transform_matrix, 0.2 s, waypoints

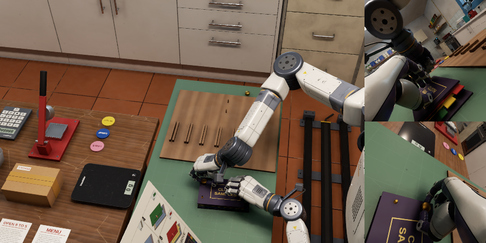R 551 -207 24, 0 1 -100, 97 -24 0, 7, tips 18 32 106, 19 62 107, 7 45 62, -10 43 56, -22 42 51. L 443 -180 50, 63 -30 -71, -64 31 -70, 15, tips 15 -32 123, 21 -62 126, 4 -62 125, -12 -63 122, -28 -65 109. Base. Camera 378 761 1304, 17 -69 -71, -98 -20 -4
right matrix: 0.244 0.970 0.000 0.551 0.970 -0.244 0.006 -0.207 0.006 -0.002 -1.000 0.024; gripper: 0.007; thumb: 0.018 0.032 0.106; index: 0.019 0.062 0.107; middle: 0.007 0.045 0.062; ring: -0.010 0.043 0.056; little: -0.022 0.042 0.051
left matrix: -0.436 -0.640 0.633 0.443 -0.900 0.313 -0.303 -0.180 -0.004 -0.702 -0.713 0.050; gripper: 0.015; thumb: 0.015 -0.032 0.123; index: 0.021 -0.062 0.126; middle: 0.004 -0.062 0.125; ring: -0.012 -0.063 0.122; little: -0.028 -0.065 0.109
base: 0.000 0.000 0.000

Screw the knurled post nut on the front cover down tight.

right matrix: 0.982 0.191 -0.004 0.551 0.191 -0.982 -0.004 -0.205 -0.004 0.003 -1.000 0.022; gripper: 0.000; thumb: 0.020 0.040 0.102; index: 0.020 0.053 0.103; ring: -0.010 0.042 0.056
left matrix: -0.433 -0.647 0.628 0.446 -0.901 0.319 -0.293 -0.178 -0.010 -0.693 -0.721 0.037; gripper: 0.039; thumb: 0.013 -0.009 0.126; index: 0.021 -0.063 0.126; ring: -0.012 -0.064 0.122
